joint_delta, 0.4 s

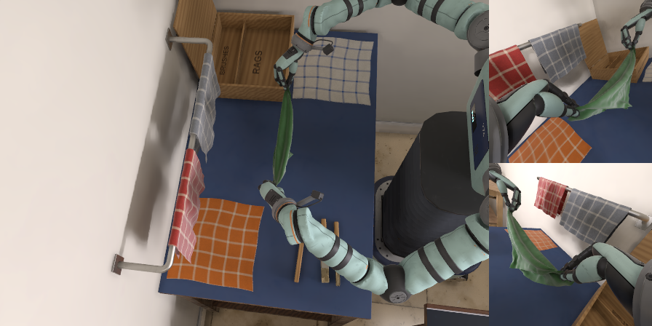R joints 59 59 -41 93 102 -55 31, 590 -154 215, -2 46 -89, 88 43 20, 0, tips 14 35 105, 19 42 106, 3 38 105. L joints 48 37 -8 91 94 -87 32, 594 164 217, -2 -46 -89, -87 44 -21, 0, tips 12 -37 105, 18 -43 106, 2 -39 106. Torso joints 236. Base. Camera 519 560 1364, 13 -37 -92, -99 -12 -9

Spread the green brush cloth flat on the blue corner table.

R519500497503493494531500t501520492i497487494m501495497 L518507494504499494533500t502481492i498516493m502507496 B500500500
